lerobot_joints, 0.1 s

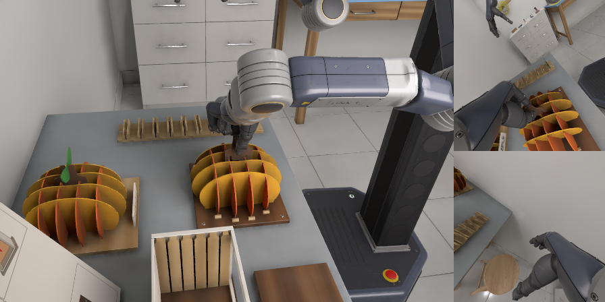R joints -47 42 46 110 -28 -98 -16, 501 -137 252, 0 0 -100, 100 0 0, 96, tips 15 -12 123, 21 106 124, 4 106 125, -13 107 122, -28 104 102. L joints 70 48 -67 73 86 -92 -84, 449 317 116, 1 -10 -100, -20 97 -10, 0, tips 15 -40 124, 17 -53 126, 6 -45 64, -10 -42 57, -22 -41 52. Torso joints 616. Base. Camera 530 898 539, -8 -80 -60, -100 8 3
{"right_j1.pos": -46.8, "right_j2.pos": 41.5, "right_j3.pos": 46.2, "right_j4.pos": 110.1, "right_j5.pos": -27.9, "right_j6.pos": -98.4, "right_j7.pos": -16.2, "right_grip.pos": 100, "right_thumb_x.pos": 14.9, "right_thumb_y.pos": -12.1, "right_thumb_z.pos": 123.1, "right_index_x.pos": 21.1, "right_index_y.pos": 105.6, "right_index_z.pos": 124.2, "right_middle_x.pos": 4.0, "right_middle_y.pos": 106.3, "right_middle_z.pos": 125.3, "right_ring_x.pos": -12.5, "right_ring_y.pos": 106.7, "right_ring_z.pos": 121.6, "right_little_x.pos": -28.1, "right_little_y.pos": 104.4, "right_little_z.pos": 102.2, "left_j1.pos": 69.6, "left_j2.pos": 48.5, "left_j3.pos": -66.6, "left_j4.pos": 72.9, "left_j5.pos": 86.0, "left_j6.pos": -91.5, "left_j7.pos": -83.5, "left_grip.pos": 0, "left_thumb_x.pos": 14.7, "left_thumb_y.pos": -40.1, "left_thumb_z.pos": 124.1, "left_index_x.pos": 16.6, "left_index_y.pos": -52.6, "left_index_z.pos": 125.6, "left_middle_x.pos": 6.2, "left_middle_y.pos": -44.7, "left_middle_z.pos": 64.5, "left_ring_x.pos": -10.5, "left_ring_y.pos": -41.8, "left_ring_z.pos": 57.5, "left_little_x.pos": -21.6, "left_little_y.pos": -41.3, "left_little_z.pos": 52.2, "t1.pos": 615.9, "forward.pos": 0.0, "left.pos": 0.0, "turn_left.pos": 0.0}

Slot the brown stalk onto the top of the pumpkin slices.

{"right_j1.pos": -46.9, "right_j2.pos": 41.5, "right_j3.pos": 46.2, "right_j4.pos": 110.2, "right_j5.pos": -27.9, "right_j6.pos": -98.4, "right_j7.pos": -16.1, "right_grip.pos": 100, "right_thumb_x.pos": 14.9, "right_thumb_y.pos": -12.0, "right_thumb_z.pos": 123.1, "right_index_x.pos": 21.1, "right_index_y.pos": 105.6, "right_index_z.pos": 124.3, "right_middle_x.pos": 3.9, "right_middle_y.pos": 106.3, "right_middle_z.pos": 125.3, "right_ring_x.pos": -12.6, "right_ring_y.pos": 106.7, "right_ring_z.pos": 121.6, "right_little_x.pos": -28.2, "right_little_y.pos": 104.3, "right_little_z.pos": 102.2, "left_j1.pos": 69.2, "left_j2.pos": 48.7, "left_j3.pos": -66.4, "left_j4.pos": 72.3, "left_j5.pos": 86.1, "left_j6.pos": -91.4, "left_j7.pos": -83.7, "left_grip.pos": 1, "left_thumb_x.pos": 15.9, "left_thumb_y.pos": -46.3, "left_thumb_z.pos": 121.9, "left_index_x.pos": 17.5, "left_index_y.pos": -46.4, "left_index_z.pos": 122.8, "left_middle_x.pos": 6.2, "left_middle_y.pos": -44.5, "left_middle_z.pos": 64.9, "left_ring_x.pos": -10.2, "left_ring_y.pos": -41.6, "left_ring_z.pos": 57.5, "left_little_x.pos": -20.9, "left_little_y.pos": -40.5, "left_little_z.pos": 53.0, "t1.pos": 615.9, "forward.pos": 0.0, "left.pos": 0.0, "turn_left.pos": 0.0}
